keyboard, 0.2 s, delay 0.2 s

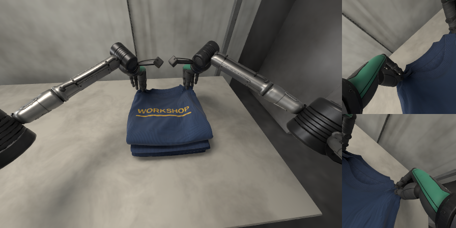R 80 357 537, 0 100 5, -18 -5 98, 0, tips 14 39 125, 21 53 126, 2 51 126, -12 47 122, -28 49 109. L -122 359 519, 0 100 5, 0 5 -100, 0, tips 16 -40 124, 22 -52 126, 4 -49 126, -13 -47 122, -27 -49 110. Base. Head -6 36. Camera 460, 1 71 70, 100 -2 0

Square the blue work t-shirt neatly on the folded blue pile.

R> r2 w6 i1 L> r2 w5 i1
